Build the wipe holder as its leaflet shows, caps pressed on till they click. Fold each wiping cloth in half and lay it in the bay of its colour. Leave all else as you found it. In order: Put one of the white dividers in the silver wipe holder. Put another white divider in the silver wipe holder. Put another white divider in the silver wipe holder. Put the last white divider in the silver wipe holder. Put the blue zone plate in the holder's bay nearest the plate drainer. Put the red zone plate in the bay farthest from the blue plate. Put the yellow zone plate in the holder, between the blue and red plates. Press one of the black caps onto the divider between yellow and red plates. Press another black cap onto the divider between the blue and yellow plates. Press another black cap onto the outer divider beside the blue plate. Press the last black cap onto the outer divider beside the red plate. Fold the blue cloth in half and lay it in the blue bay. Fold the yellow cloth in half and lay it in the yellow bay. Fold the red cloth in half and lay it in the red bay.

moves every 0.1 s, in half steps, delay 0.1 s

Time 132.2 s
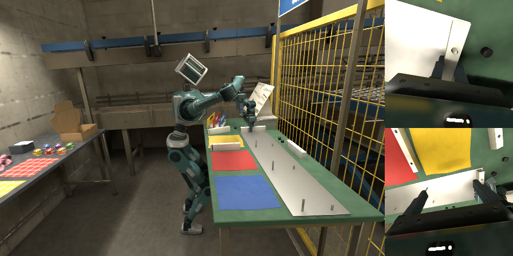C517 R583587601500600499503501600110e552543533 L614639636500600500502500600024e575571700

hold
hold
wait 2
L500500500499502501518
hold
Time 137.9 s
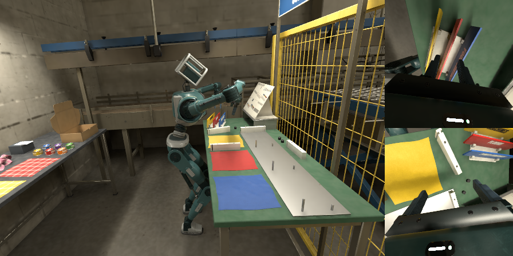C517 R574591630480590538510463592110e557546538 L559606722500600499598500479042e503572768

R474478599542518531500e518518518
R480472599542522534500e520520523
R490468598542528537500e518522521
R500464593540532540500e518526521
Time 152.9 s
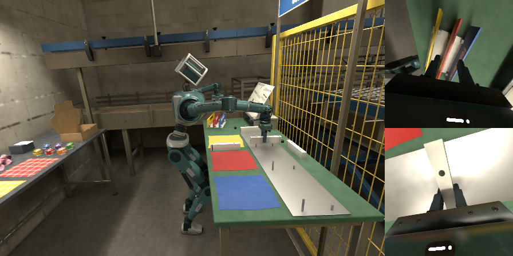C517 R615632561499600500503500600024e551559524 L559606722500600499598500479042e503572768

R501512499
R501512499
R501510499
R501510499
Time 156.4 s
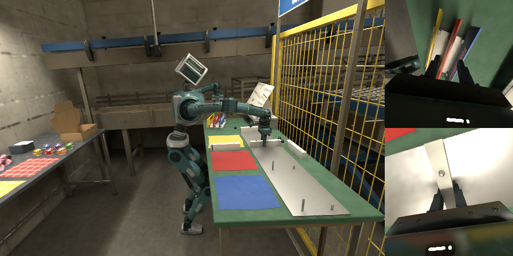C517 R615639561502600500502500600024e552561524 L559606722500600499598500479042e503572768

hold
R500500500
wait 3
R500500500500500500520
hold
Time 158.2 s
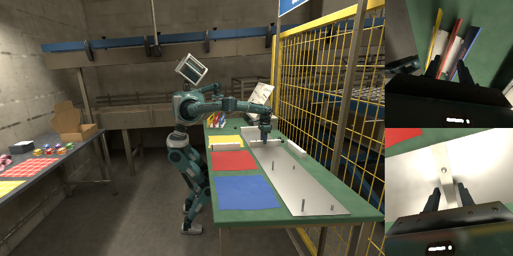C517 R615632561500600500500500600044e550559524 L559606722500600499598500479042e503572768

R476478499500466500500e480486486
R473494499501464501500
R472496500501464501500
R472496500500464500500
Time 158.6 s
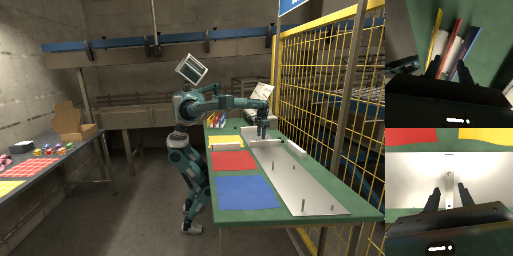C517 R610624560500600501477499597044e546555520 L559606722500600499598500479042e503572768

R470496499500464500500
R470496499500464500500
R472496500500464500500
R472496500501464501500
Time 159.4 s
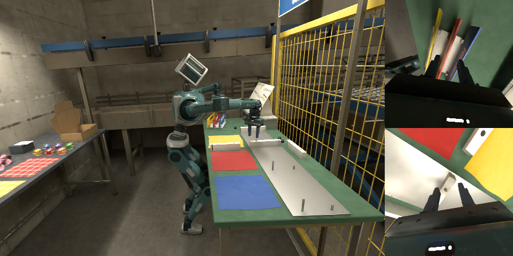C517 R597622560499600501428499570044e538556514 L559606722500600499598500479042e503572768

R473496499501464501500
R473496499500464500500
R472496500500464500500
R472496500501464499500
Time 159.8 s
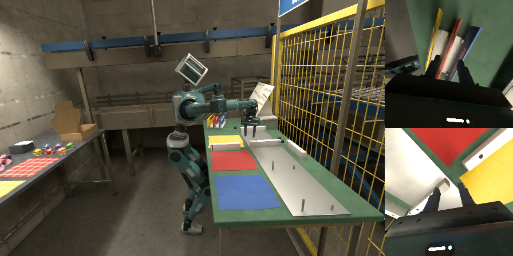C517 R591621560499600501412498547044e533557511 L559606722500600499598500479042e503572768

R475496500501464499500e482498490
R476496501500462500500
R477498503501464501500
R479498501501464501500
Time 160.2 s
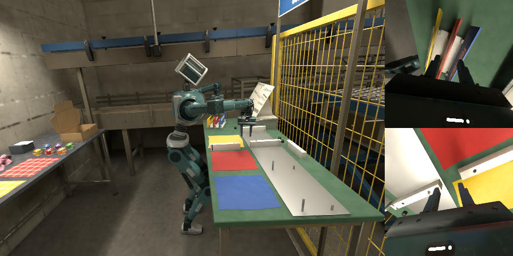C517 R585620560499600501402499520044e529558508 L559606722500600499598500479042e503572768

R477498500500464500500
R476498501500464500500
R477498503501464499500
R479498501501464499500
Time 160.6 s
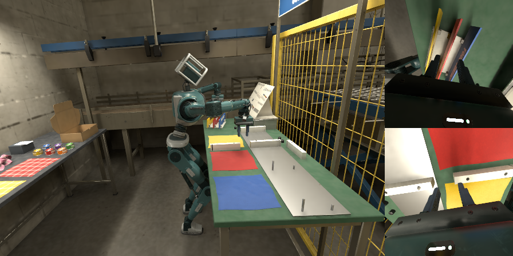C517 R580620560498600501400498492044e526559507 L559606722500600499598500479042e503572768

R479498501500464500500
R479498501500464500500
R479498501500464500500
R479498501501464501500e487498496
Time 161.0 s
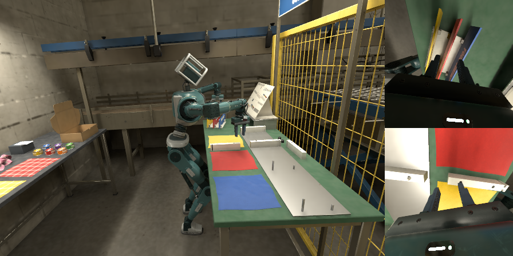C517 R575619561499600501407499464044e523560505 L559606722500600499598500479042e503572768

R479498501503464500500e484496496
R479498501501464499500e484504493
R479498501500464500500
R477498503500464500500
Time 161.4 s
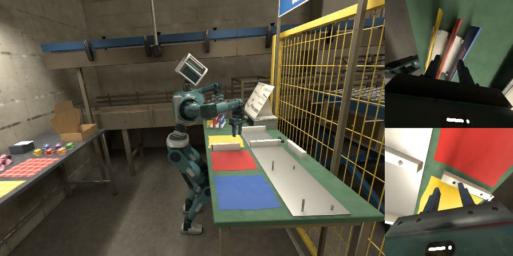C517 R570619561499600501421500439044e520561504 L559606722500600499598500479042e503572768

R477498503501464499500
R479498501501464499500
R479498501500464500500
R479498501500464500500
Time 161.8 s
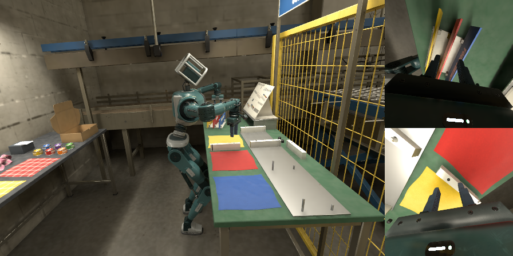C517 R565618561499600501441500419044e517562502 L559606722500600499598500479042e503572768

R479498501500464500500
R479498501501464501500
R477498503501464501500
R479498501501464499500
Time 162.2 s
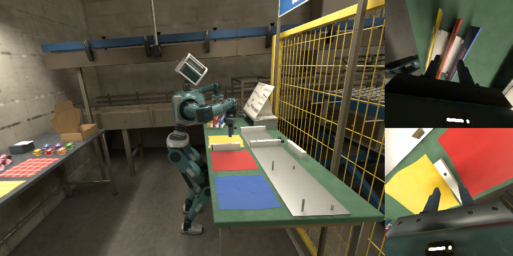C517 R560618562498600501466500406044e514564502 L559606722500600499598500479042e503572768

R479498501501464499500
R483498500500472500500
R487500501500480500500
hold
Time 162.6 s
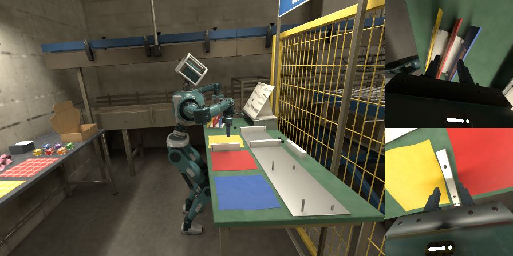C517 R556618562499600501491501400044e511565501 L559606722500600499598500479042e503572768

hold
hold
hold
hold
R499510499
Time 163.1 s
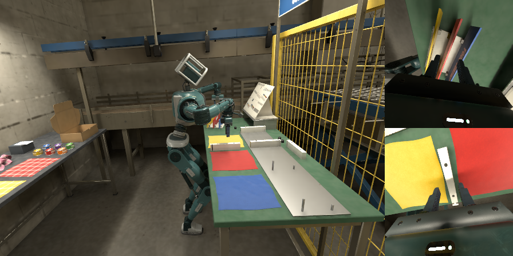C517 R555618562499600501495501400044e511565501 L559606722500600499598500479042e503572768

R497524500
R497538500
R497546500499500499500
R497550500
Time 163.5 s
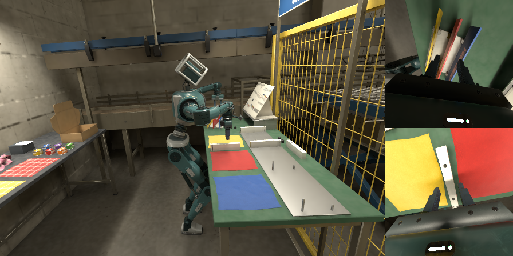C517 R555624562499600501495501400044e511567500 L559606722500600499598500479042e503572768

R497550500e501502501
R499550501
R500548500
R499540499
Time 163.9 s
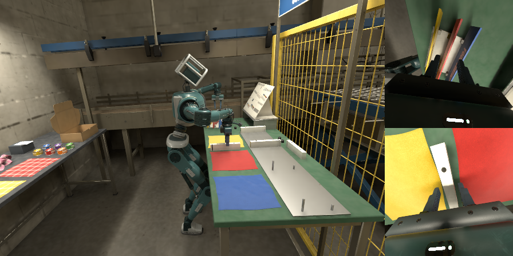C517 R554635562499600500495500400044e512568501 L559606722500600499598500479042e503573768

R500528500
R500514500
hold
hold
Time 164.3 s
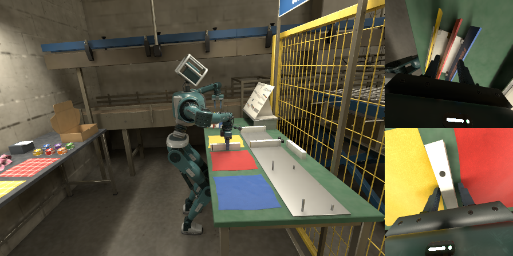C517 R554641562499600500495500400044e513569501 L559606722500600499598500479042e503573768

hold
R500500500499500499460
R500500500499500499460
R499500501500500500460
R499500501501500501466
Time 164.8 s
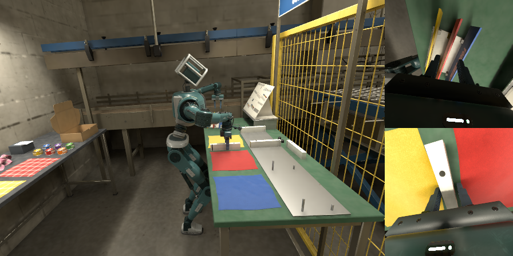C517 R554641562500600499495499400034e513569501 L559606722500600499598500479042e503573768

hold
R500500500500500500500
hold
hold
R506462500
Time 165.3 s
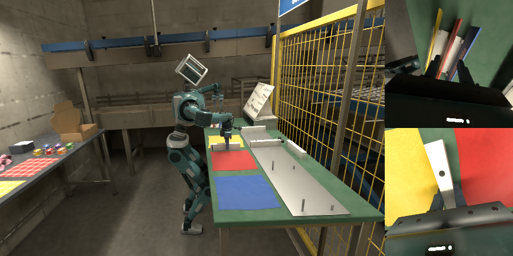C517 R554641562500600500495500400024e513569501 L559606722500600499598500479042e503573768

R511426500500504500500
R520418500500514500500
R530432499500524500500
R535446499500530500500
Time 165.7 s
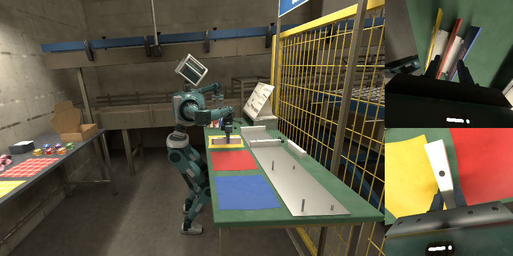C517 R557628562500600500490500400024e512567501 L559606722500600499598500479042e503573768

R533456499500530500500
R518474499500518500500
hold
R501500499
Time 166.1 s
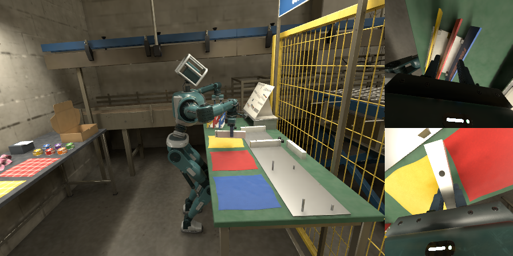C517 R563619562500600500471500404024e515563502 L559606722500600499598500479042e503573768

hold
hold
B499497503
B497492508
B495487514
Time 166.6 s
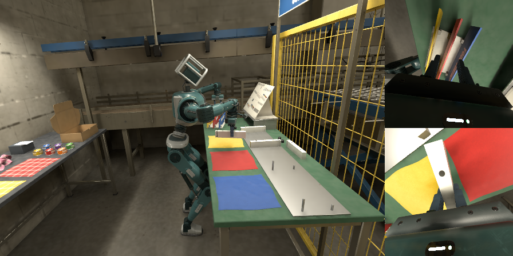C517 R563619562500600500471500404024e516563502 L559606722500600499598500479042e503573768

B493481520
B491476524
B490473528
B489470532
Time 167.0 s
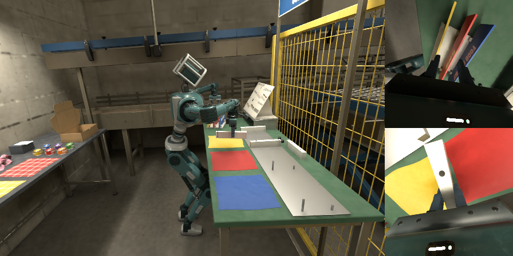C517 R564619558500600500477500403024e520563496 L551606718500600499599500485042e492573761

B488467534
B488465536
B487464537
B487465537
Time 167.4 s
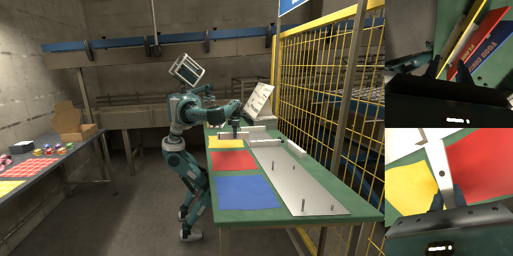C517 R566619553500600500487500401024e529563486 L536606710500600499600500495042e473573746

B488466535
B489468533
B490471531
B490474527
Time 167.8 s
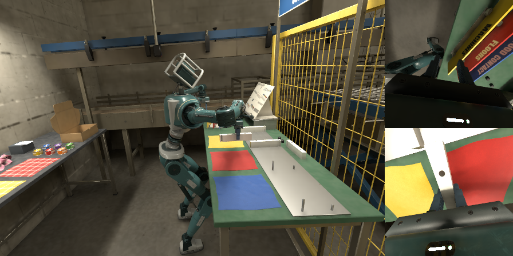C517 R569619547500600500498500400024e539563477 L522606700500600499600500507042e455573729

B492478523
B494483518
B496488512
R500498503 B497494507
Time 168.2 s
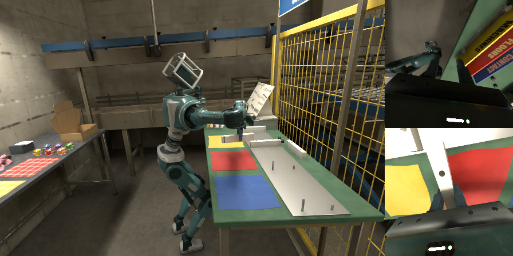C517 R571619543500600500506500400024e547563471 L513606692500600499599500514042e445573717

hold
B500500501
B500498501
B499497502
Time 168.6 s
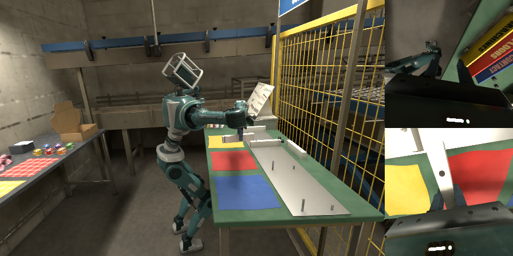C517 R572619543500600500507500400024e548563470 L511606691500600499599500515042e443573715

B498496503
B498496504
B498495505
B498494506
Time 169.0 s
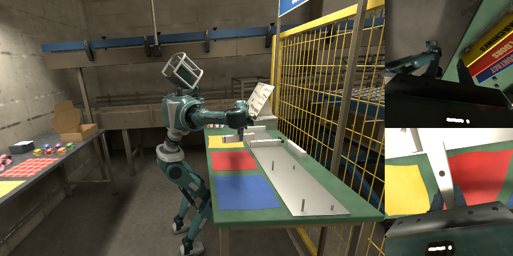C517 R572619542500600500508500400024e549563470 L510606690500600499599500516042e441573713

B498494507
B497493508
B497492508
B497492508
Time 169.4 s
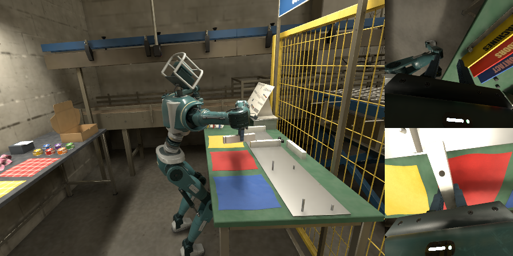C517 R573619542500600500510500400024e552563468 L508606688500600499598500518042e439573709

B497492509
B496491509
B496491509
B496491510
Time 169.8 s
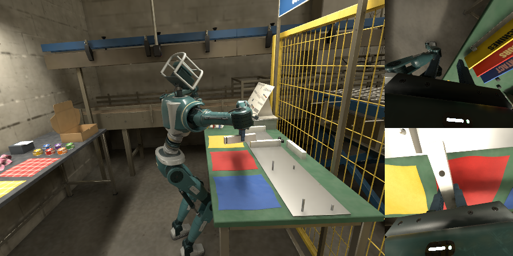C517 R574619540500600500513500401024e555563466 L505606685500600499598500521042e435573704

B497490511
B497490510
B496490510
B496490510
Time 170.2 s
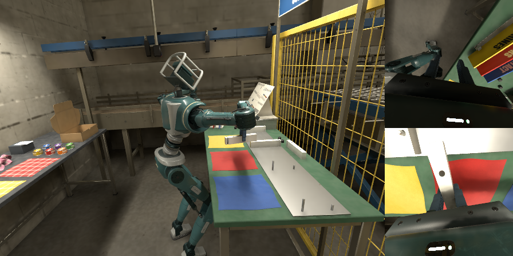C517 R575619539500600500516500401024e558563464 L502606681500600499597500524042e431573698

B496491510
B496491510
B497491510
B497491509
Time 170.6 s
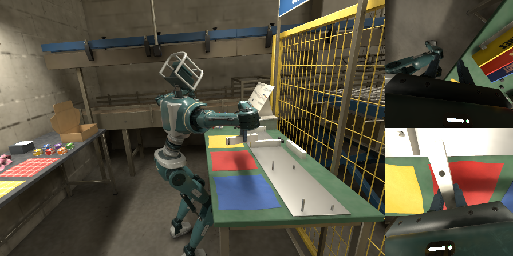C517 R576619537500600500519500402024e562563463 L498606677500600499596500527042e427573693

B497491509
B497492508
B497493508
B497493507
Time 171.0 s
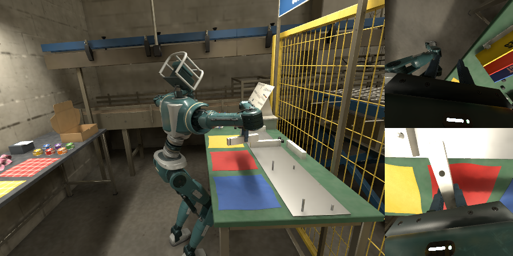C517 R577619536500600500522500402024e565563461 L496606674500600499596500530042e424573687

B497494507
B498495506
B498495505
B499496504
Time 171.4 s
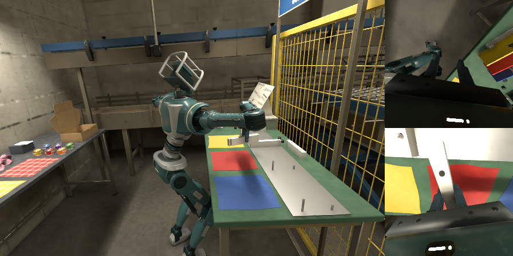C517 R578619535500600500524500403024e567563460 L493606671500600499595500532042e422573683

B499497503
B499498502
B499498502
hold
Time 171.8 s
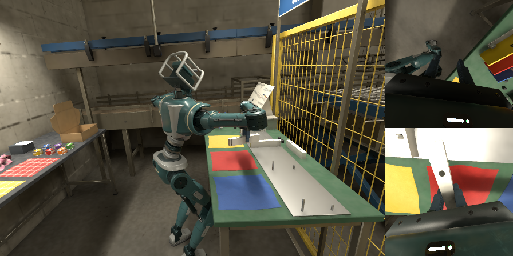C517 R578619535500600500525500403024e568563459 L492606670500600499595500533042e421573681

hold
hold
hold
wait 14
R501498496500508500500
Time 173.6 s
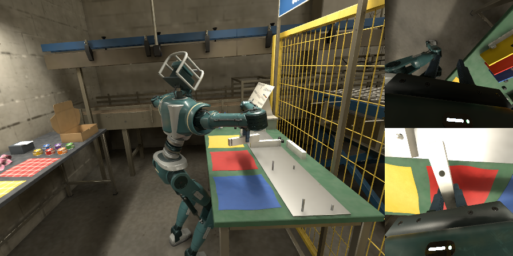C517 R578619535500600500525500403024e569563459 L492606670500600499594500533042e421573681

R504500490500518500500
R506500486500526500500
R507500482500532500500
R507498479499536501500
